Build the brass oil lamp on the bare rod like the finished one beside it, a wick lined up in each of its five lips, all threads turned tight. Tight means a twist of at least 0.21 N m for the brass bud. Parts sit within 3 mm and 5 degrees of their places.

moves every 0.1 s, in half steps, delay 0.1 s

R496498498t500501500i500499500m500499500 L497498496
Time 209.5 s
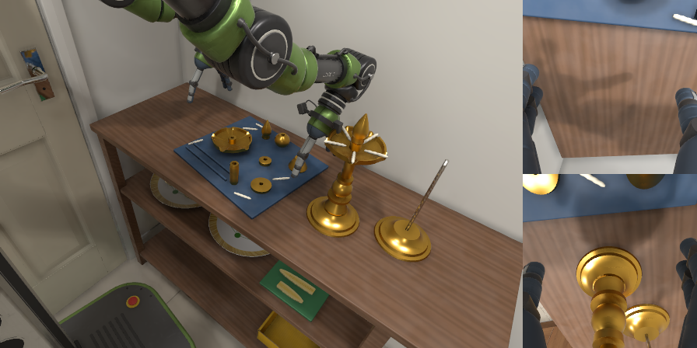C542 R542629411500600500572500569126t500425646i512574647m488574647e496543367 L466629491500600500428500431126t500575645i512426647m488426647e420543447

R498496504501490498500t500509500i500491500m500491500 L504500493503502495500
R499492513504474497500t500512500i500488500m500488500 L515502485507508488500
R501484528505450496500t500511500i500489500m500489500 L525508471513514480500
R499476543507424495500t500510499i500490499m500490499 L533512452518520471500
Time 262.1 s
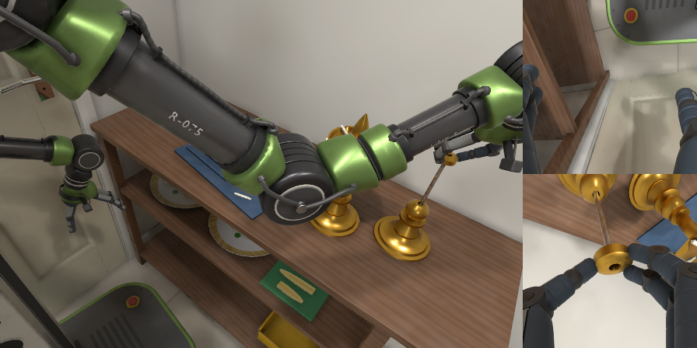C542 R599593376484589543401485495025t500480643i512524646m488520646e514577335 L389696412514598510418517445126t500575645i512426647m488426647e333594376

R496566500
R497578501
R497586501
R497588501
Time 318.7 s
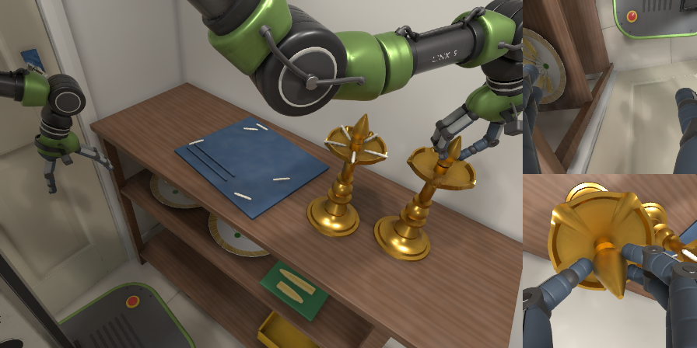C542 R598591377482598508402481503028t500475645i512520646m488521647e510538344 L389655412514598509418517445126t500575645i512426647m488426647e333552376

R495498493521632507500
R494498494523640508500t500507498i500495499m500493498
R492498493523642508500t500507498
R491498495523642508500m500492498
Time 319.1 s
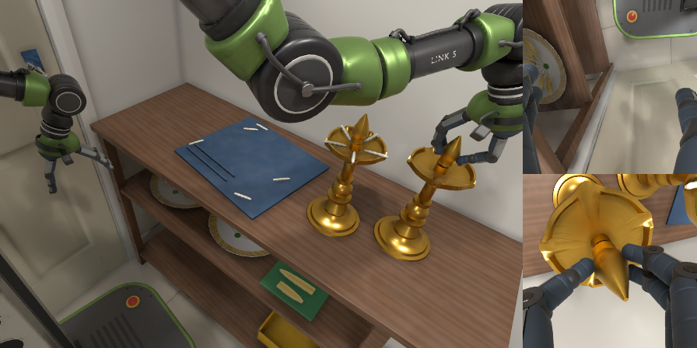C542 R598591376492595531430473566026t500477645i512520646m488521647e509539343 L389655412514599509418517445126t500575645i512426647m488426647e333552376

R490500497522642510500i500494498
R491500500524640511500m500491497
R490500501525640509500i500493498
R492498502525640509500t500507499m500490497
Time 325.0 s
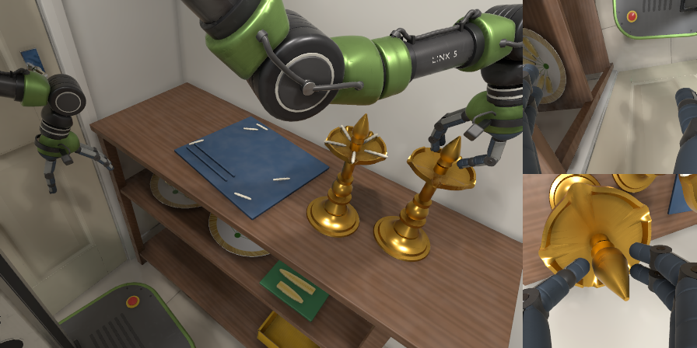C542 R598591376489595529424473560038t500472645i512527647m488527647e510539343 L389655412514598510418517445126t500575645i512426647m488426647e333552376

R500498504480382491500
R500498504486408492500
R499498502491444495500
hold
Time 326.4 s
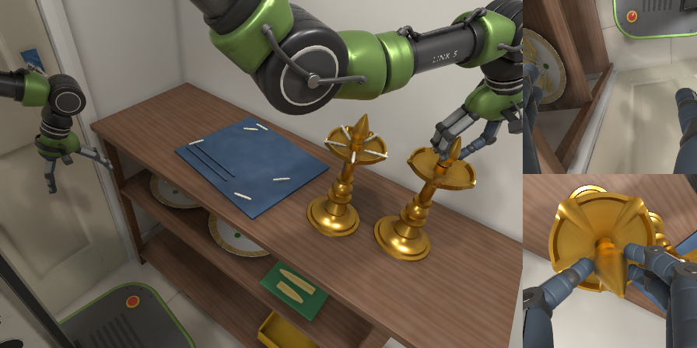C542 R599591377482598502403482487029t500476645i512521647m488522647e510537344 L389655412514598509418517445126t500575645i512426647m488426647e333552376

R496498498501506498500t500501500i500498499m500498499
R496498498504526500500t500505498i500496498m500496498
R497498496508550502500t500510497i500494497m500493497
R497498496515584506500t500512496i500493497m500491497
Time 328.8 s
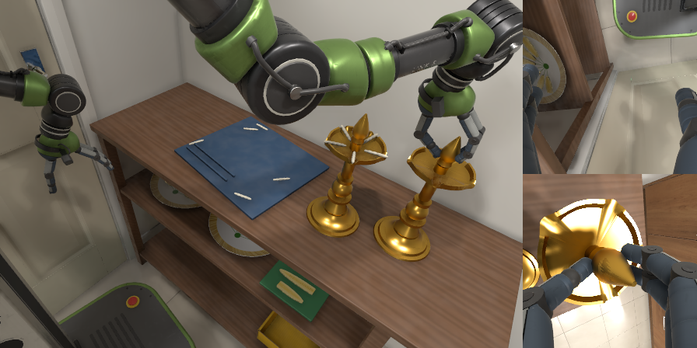C542 R598591377539590481561459432026t500476645i512519647m488519646e506541344 L389655412514598509418517445126t500575645i512426647m488426647e333552376

R502496501526642507500
R502496501526642507500
R503494499526642507500
R503494499526642507500
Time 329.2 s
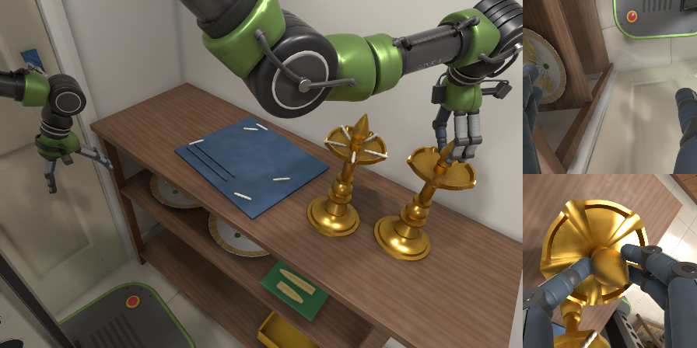C542 R598592377514595471492472404025t500476646i512518646m488518646e508539345 L389655412514598509418517445126t500575645i512426647m488426647e333552376

R504492497524638506500
R502492496522618505500i500494498m500495499
R501494498517592502500
R500496500511556501500
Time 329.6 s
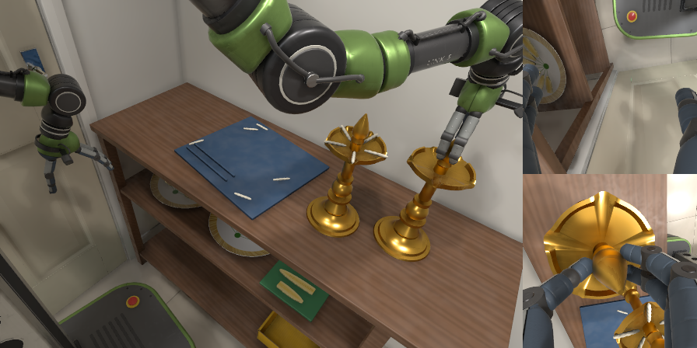C542 R598591377491598482428481433025t500476646i512518646m488519647e510538345 L389655412514598509418517445126t500575645i512426647m488426647e333552376

R498496499504528500500
R497496501t500511496m500492497
hold
hold
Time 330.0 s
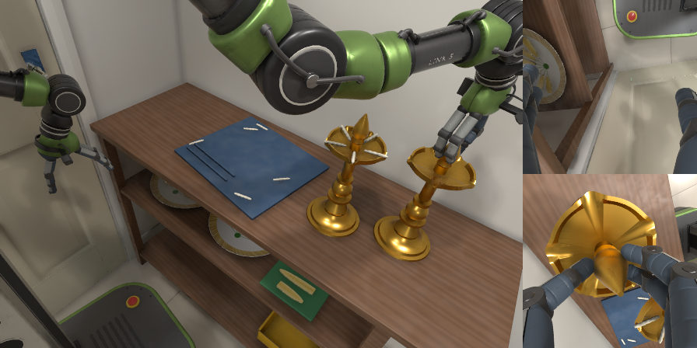C542 R599591377487598487417482447025t500477645i512519646m488520647e510538344 L389655412514598510418517445126t500575645i512426647m488426647e333552376

hold
hold
hold
R496494500
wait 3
Rt500505499i500496499m500496499
Rt500499500i500499500m500499500
R495494502500498500500t500499500i500502500m500502500
R496496503500492500500t500498500i500503500m500503500
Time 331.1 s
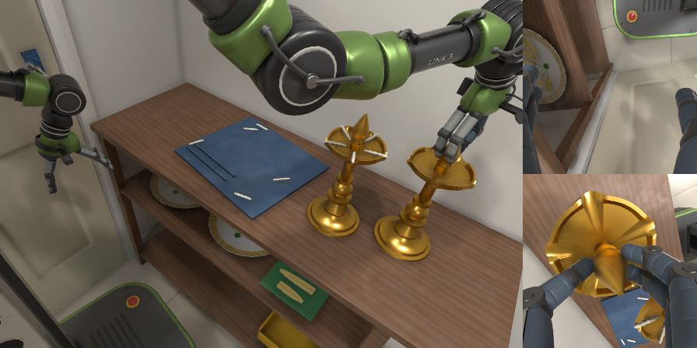C542 R599591377487598487417482446026t500476645i512519646m488520647e510538344 L389655412514598510418517445126t500575645i512426647m488426647e333552376

R496498503496472498500t500497500i500504500m500504500
R495498502490448497500t500497500i500504500m500504500
R495500502485414494500t500498500m500504500
R492498502481384494500i500503500
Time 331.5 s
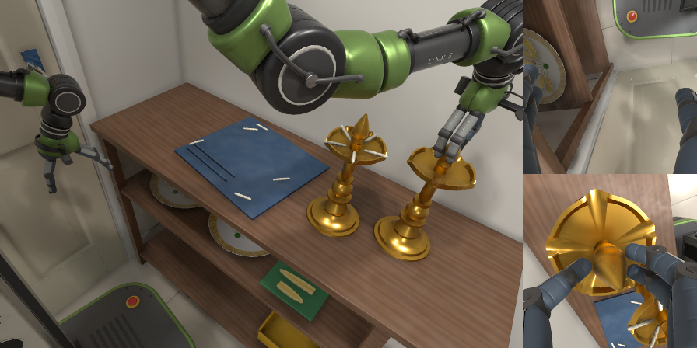C542 R598591377490598483425482436034t500473645i512523646m488524647e510538345 L389655412514598509418517445126t500575645i512426647m488426647e333552376

R492500502479366493500
R490500501477358492500i500502500
R491500500477356492500
R491498500478356490500
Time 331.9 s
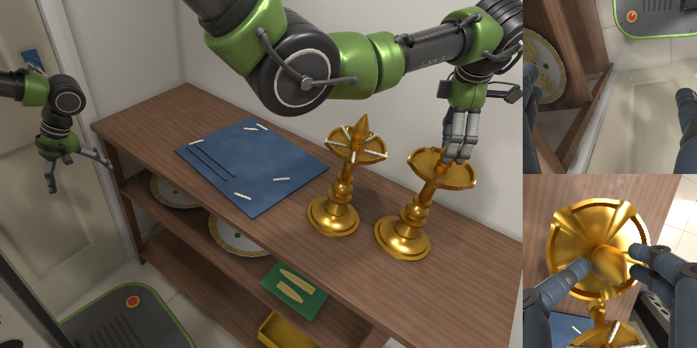C542 R598591377511595471483473405037t500472645i512526647m488527647e508539345 L389655412514598509418517445126t500575645i512426647m488426647e333552376

R492498498477356492500
R493500496477356492500
R494500494475356491500
R496498495475356491500
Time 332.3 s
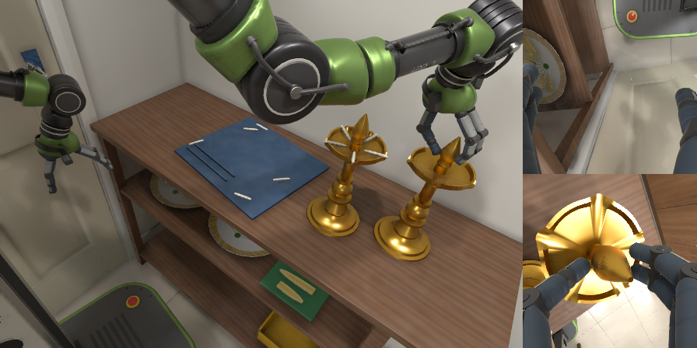C542 R597591377538590479555460427037t500472645i512527647m488527647e506541344 L389655412514598509418517445126t500575645i512426647m488426647e333552376

R496498495475356491500
R497500494476356494500
R497498494476354494500
R498498495474354493500
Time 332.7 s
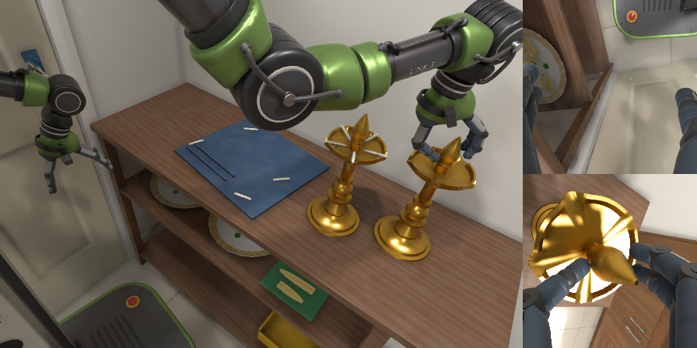C542 R597591376550587505587450496037t500472645i512527647m488527647e504543343 L389655412514598509418517445126t500575645i512426647m488426647e333552376

R500498496475354491500
R500498496475360491500
R500498496479380493500
R497498496482406495500
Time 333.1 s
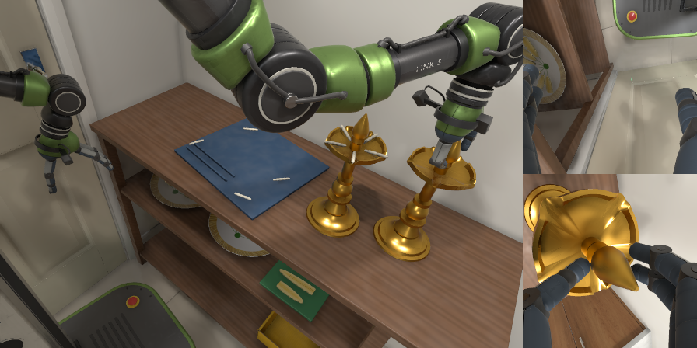C542 R598591376538587531556451567037t500472645i512527647m488527647e505542342 L389655412514598509418517445126t500575645i512426647m488426647e333552376

R497498496490442497500
R496498498494470499500
R498498499498490499500
hold
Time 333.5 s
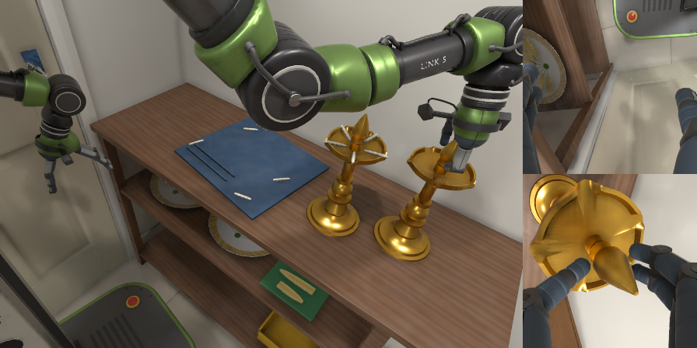C542 R598591376525589538521456587037t500472645i512527647m488527647e506542342 L389655412514598509418517445126t500575645i512426647m488426647e333552376

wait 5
R498498499
hold
hold
Rt500505500i500495500m500494500
R497498501
R497498501500502500500t500505500i500495500m500494500
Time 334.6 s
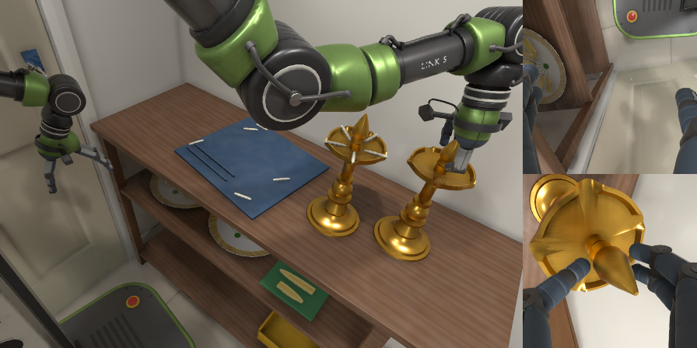C542 R598591376525589538520456588036t500473645i512526647m488526647e506542342 L389655412514598509418517445126t500575645i512426647m488426647e333552376

Rt500505500i500495500m500494500
Rt500501500i500499500m500498500
R497498501502506501500t500505498i500497499m500496498
R497498501504526500500t500509497i500494498m500493497
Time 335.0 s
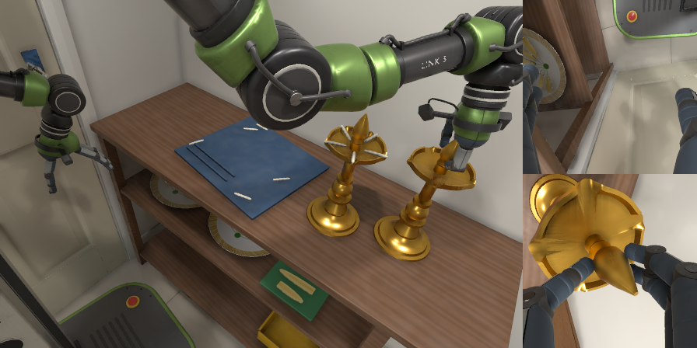C542 R598591376525589538521457588028t500476646i512522647m488521648e506542342 L389655412514598510418517445126t500575645i512426647m488426647e333552376

R496498500510552503500t500512496i500492497m500491497
R494498503515586506500
R493498505519616506500i500492498
R493498505523634508500
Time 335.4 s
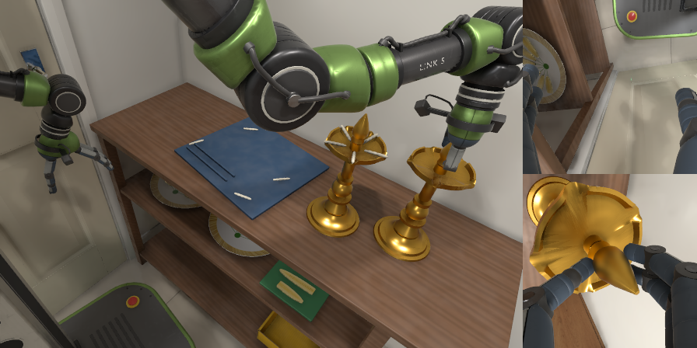C542 R598591376533588535542453578026t500477645i512521646m488520647e506542342 L389655412514598510418517445126t500575645i512426647m488426647e333552376

R494498506523642508500
R496498507525644509500
R498496508525644509500
R500496509527644508500
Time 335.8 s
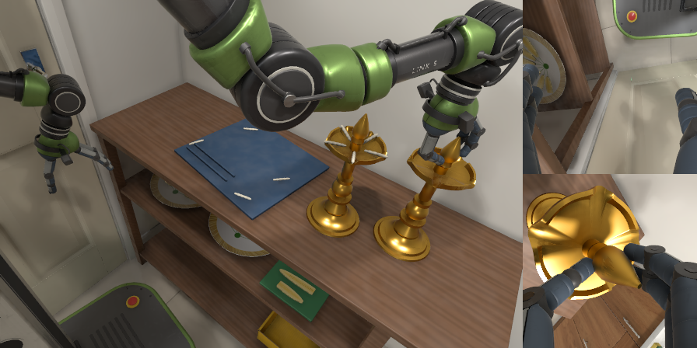C542 R597591376549587512585450518026t500477645i512521647m488520647e505543343 L389655412514598510418517445126t500575645i512426647m488426647e334552376

R501496507527646508500
R503496506527646508500
R504496505527646508500
R506494506526644507500
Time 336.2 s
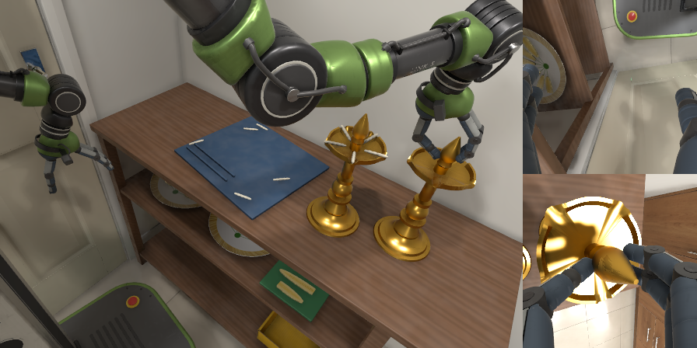C542 R597592377543589485570457443026t500477645i512521647m488519646e506542344 L389655412514598509418517445126t500575645i512426647m488426647e334552376

R507494504526644507500
R506494501526644507500
R507494499527646506500
R508494498527646506500m500495499
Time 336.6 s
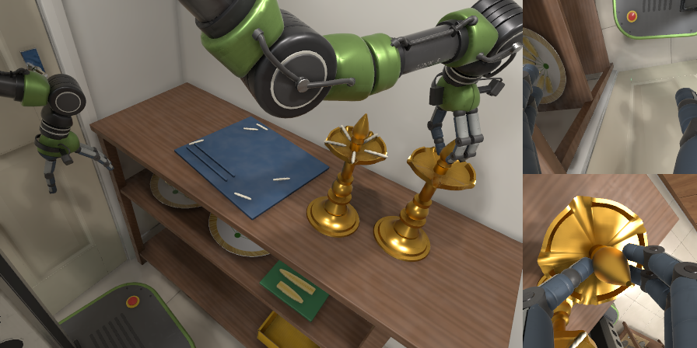C542 R598592377518594470504469405026t500476645i512520646m488518646e508539345 L389655412514598509418517445126t500575645i512426647m488426647e333552376

R506492497527642506500
R505494496522622505500
R503496495516594504500
R499498497510558503500i500494498m500492497
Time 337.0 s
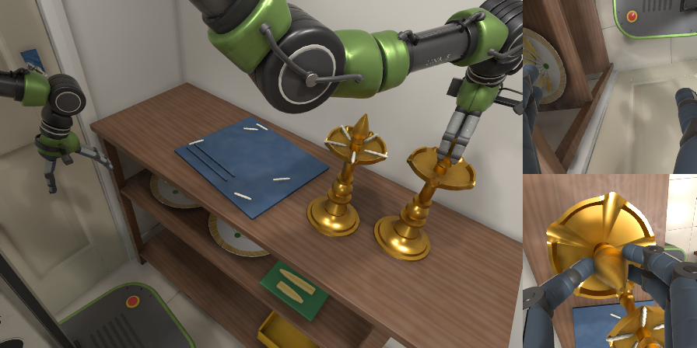C542 R598591377493598480433480428025t500477645i512520646m488520647e510538345 L389655412514598509418517445126t500575645i512426647m488426647e333552376

R498498499
hold
hold
hold
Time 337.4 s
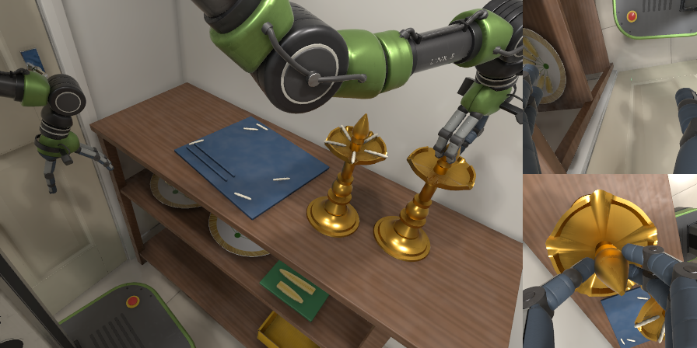C542 R599591377487598487418482446025t500478645i512520646m488521647e510537345 L389655412514598510418517445126t500575645i512426647m488426647e333552376

Rt500507498i500496499m500493498
Rt500502499i500499499m500497499
R496498498500498500500t500499500i500501500m500501500
R496498498498494499500t500498500i500502500m500502500
R496498500496478498500t500497500i500503500m500503500
R495498502493456496500t500496500i500504500m500504500
R494498503489426496500
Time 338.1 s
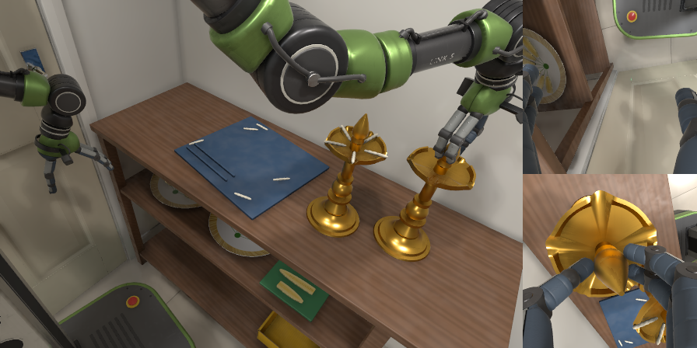C542 R599591377488598486420482443030t500476645i512522646m488523647e510537345 L389655412514598509418517445126t500575645i512426647m488426647e333552376

R494498503485406494500i500503500m500504500
R495498502485408494500m500502499
R495498502487424495500
R496498500493452496500i500501501
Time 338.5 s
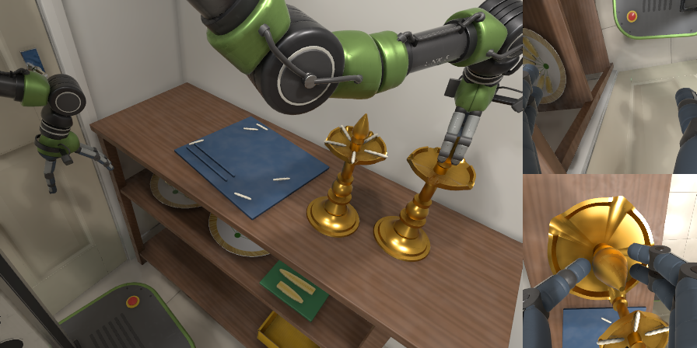C542 R598591377500597475453478415037t500472645i512525646m488527647e509538345 L389655412514598510418517445126t500575645i512426647m488426647e333552376

R496498500496476498500
hold
R498498499
hold
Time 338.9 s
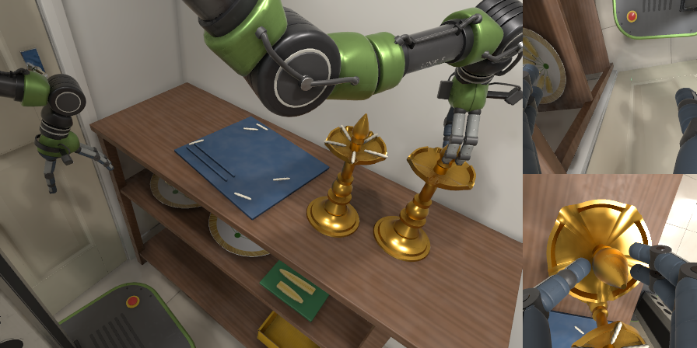C542 R598591377507596473471476407037t500472645i512527647m488527646e509539345 L389655412514598509418517445126t500575645i512426647m488426647e333552376

hold
Rt500504500i500494499m500495500
hold
Ri500495500
R498496499500502500500t500499500i500496500m500496500
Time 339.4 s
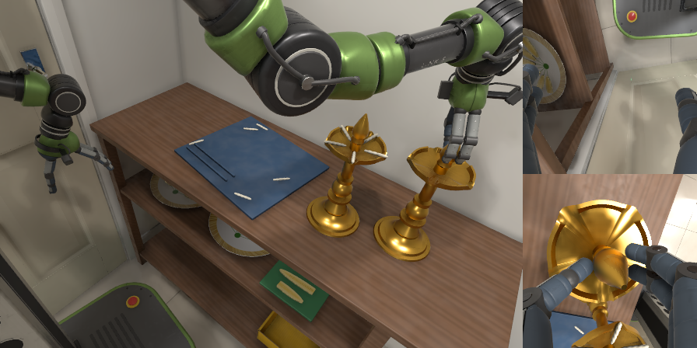C542 R598591377507596473471476407030t500475645i512522646m488524646e509539345 L389655412514598509418517445126t500575645i512426647m488426647e333552376

Ri500496500m500496500
Ri500495500m500496500
Ri500499500m500499500
R497498501500502500500t500512497i500492497m500492497
Rt500523491i500484493m500484493
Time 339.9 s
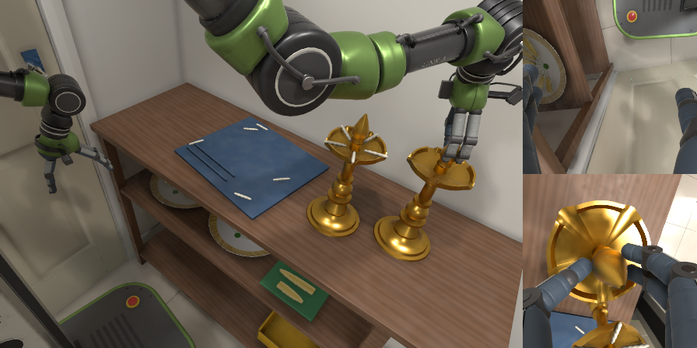C542 R598591377507596473471476408029t500474645i512519647m488521647e509538345 L389655412514598510418517445126t500575645i512426647m488426647e333552376

R497498501502504501500t500529487i500478490m500478491
R498498499502512501500m500478491
R498496499504522500500i500477490m500477491
R498496499506536501500
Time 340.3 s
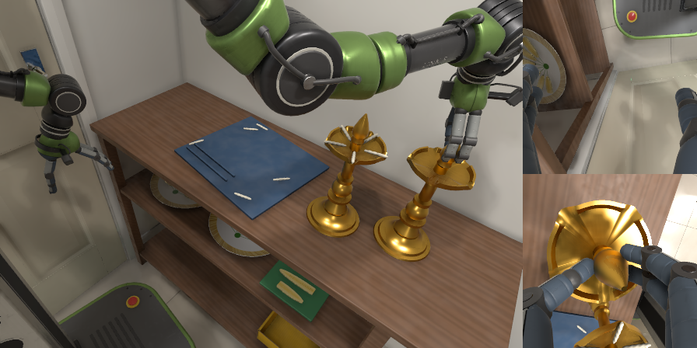C542 R599591377505596473468476408024t500478644i512518646m488520646e509538345 L389655412514599509418517445126t500575645i512426647m488426647e333552376

R498496499508548502500
R498496499510556503500
R498496499510560503500
R499496497510560503500
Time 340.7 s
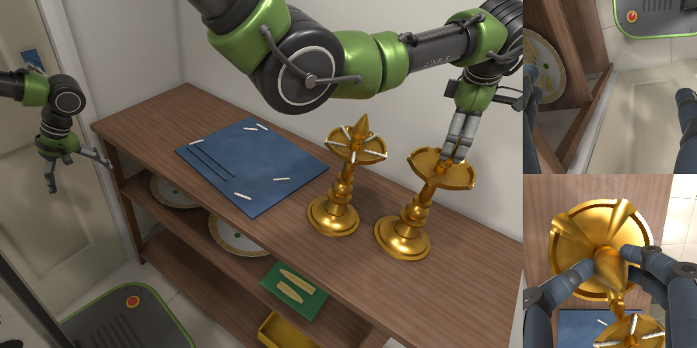C542 R599591377498597476448479418023t500478644i512517646m488519646e510538345 L389655412514598510418517445126t500575645i512426647m488426647e333552376

R499496497510560503500
R498496499508552502500i500479492
R498496499506540501500
R499496502504524500500
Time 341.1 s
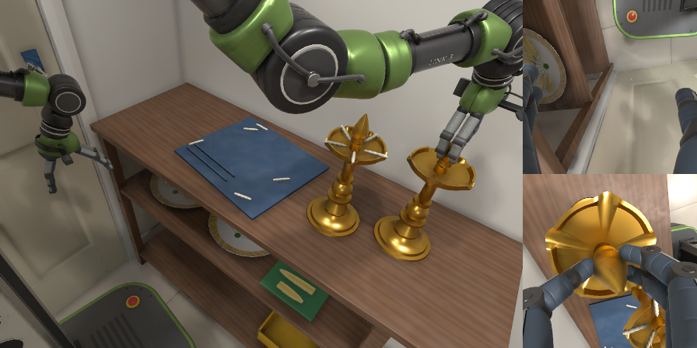C542 R599591377489598484424481438023t500478644i512517645m488519646e510537345 L389655412514598510418517445126t500575645i512426647m488426647e333552376

hold
hold
hold
hold
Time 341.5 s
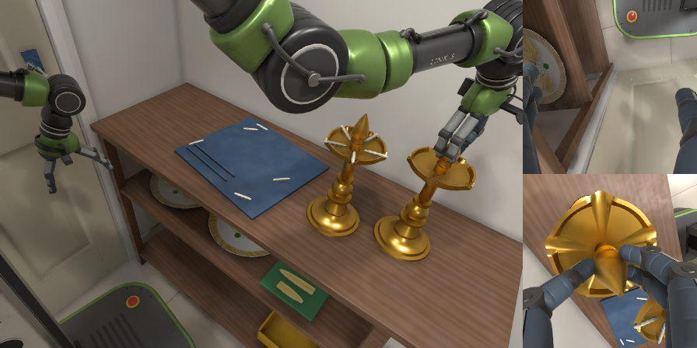C542 R599591377487598487418482446023t500478644i512517645m488520646e510537345 L389655412514598510418517445126t500575645i512426647m488426647e333552376

R497496501t500514496i500489497m500487496
Rt500499500i500499500m500499500
R497496501500498500500t500498500i500501500m500501500
R497498501498496499500t500497500i500502500m500502500
R496498503496484498500t500497500i500503500m500503500
R496498503495472497500t500498500
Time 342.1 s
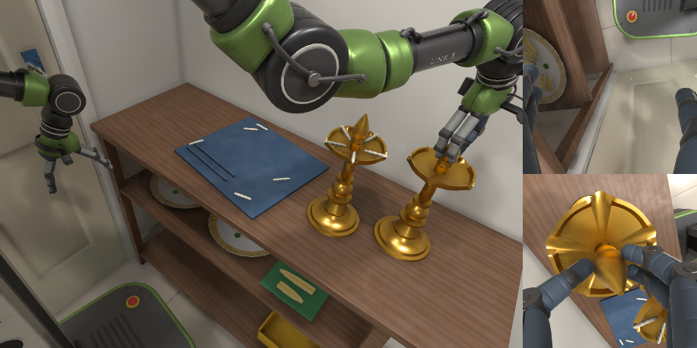C542 R599591377487598486418482445029t500475644i512520646m488523647e510537345 L389655412514598510418517445126t500575645i512426647m488426647e334552376

R495498502493452496500t500500499m500501499
R495498502490438497500t500502499i500501499
R495498502490438497500t500502500i500500499
R496498503492448498500
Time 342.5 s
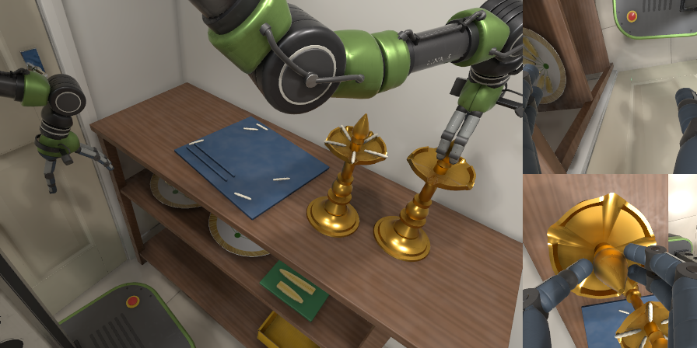C542 R599591377494598479436480426031t500475643i512522646m488524646e510538345 L389655412514598509418517445126t500575645i512426647m488426647e333552376

R497498501495468497500
hold
hold
hold
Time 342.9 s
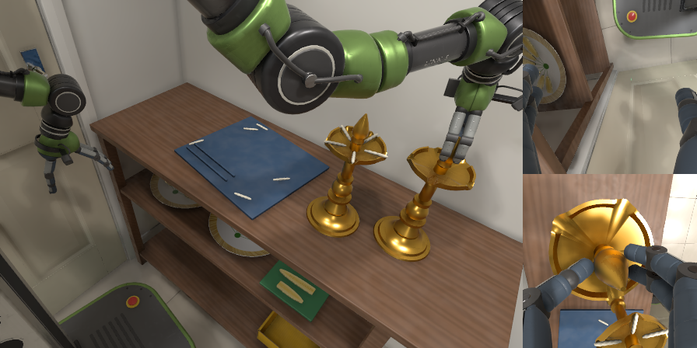C542 R599591377499597476450478416030t500476644i512522645m488524646e509538345 L389655412514598509418517445126t500575645i512426647m488426647e333552376

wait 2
Rt500501502i500499502m500497501
R496498498t500502502i500498502
R496498498500502500500t500499501i500497501m500496500
Rt500497500i500495500m500495500
Ri500494500m500499500
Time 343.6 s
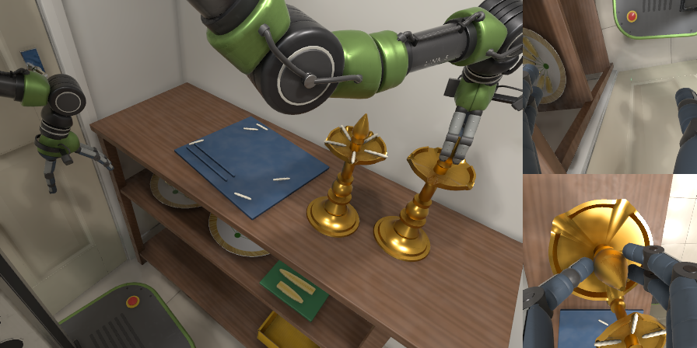C542 R599591377499597476450479416029t500475646i512520647m488522647e509538345 L389655412514598509418517445126t500575645i512426647m488426647e333552376

Rt500508498i500495498m500495498
R497498501502502501500t500520493i500487495m500487495
Rt500529488i500481491m500480492
Ri500481492
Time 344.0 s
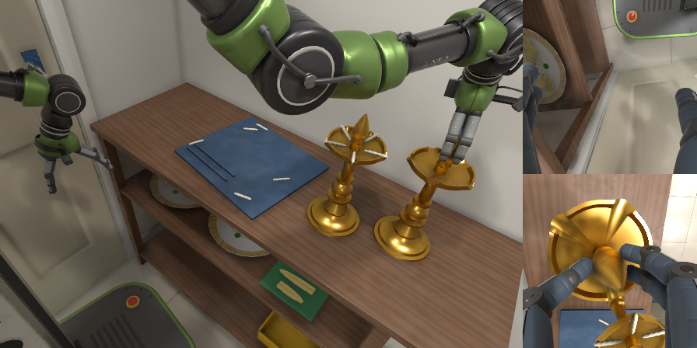C542 R599591377499597476449479416024t500477645i512518646m488519646e509538345 L389655412514598509418517445126t500575645i512426647m488426647e333552376

R496496500500504500500t500523491i500482492m500482493
R496496500503510499500t500520493i500484494m500484494
R496496500503520499500
R498496499506532501500t500523491i500482493m500481493
